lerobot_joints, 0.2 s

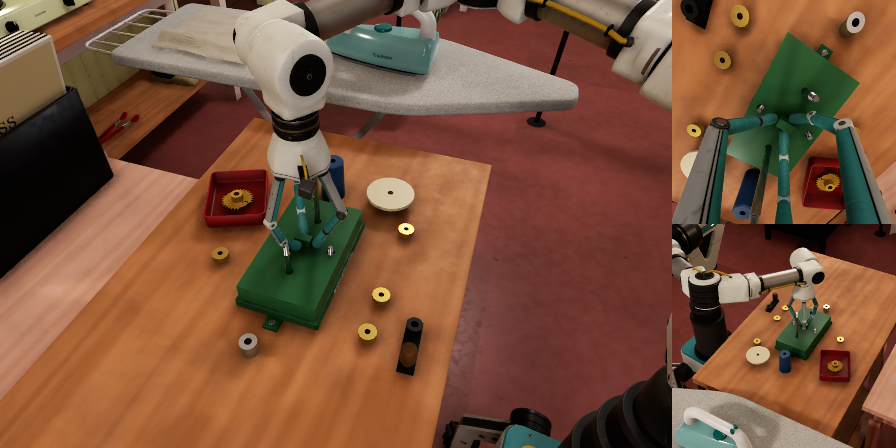R joints 109 25 -102 89 -80 83 -125, 559 -13 61, 0 0 -100, 99 12 0, 18, tips 0 -18 199, 14 7 198, -12 7 198. Torso joints 244. Camera 286 424 598, 32 -64 -70, -90 -44 -1
{"j1.pos": 108.6, "j2.pos": 25.4, "j3.pos": -101.7, "j4.pos": 88.7, "j5.pos": -80.4, "j6.pos": 83.2, "j7.pos": -125.2, "grip.pos": 11, "thumb_x.pos": 0.0, "thumb_y.pos": -17.6, "thumb_z.pos": 199.2, "index_x.pos": 13.5, "index_y.pos": 7.5, "index_z.pos": 198.3, "middle_x.pos": -12.2, "middle_y.pos": 6.7, "middle_z.pos": 198.2, "t1.pos": 243.6}

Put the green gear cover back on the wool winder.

{"j1.pos": 109.6, "j2.pos": 24.7, "j3.pos": -100.8, "j4.pos": 87.0, "j5.pos": -79.1, "j6.pos": 84.9, "j7.pos": -126.5, "grip.pos": 14, "thumb_x.pos": 0.0, "thumb_y.pos": -22.6, "thumb_z.pos": 199.2, "index_x.pos": 18.5, "index_y.pos": 10.5, "index_z.pos": 198.2, "middle_x.pos": -17.2, "middle_y.pos": 9.7, "middle_z.pos": 198.1, "t1.pos": 243.6}
